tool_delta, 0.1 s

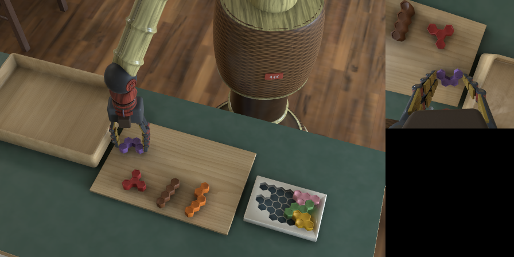R -197 1298 942, 0 100 0, -100 0 3, 70. Camera 1350, -1 80 61, 100 1 0

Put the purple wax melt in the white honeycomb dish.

R503495480498503498490
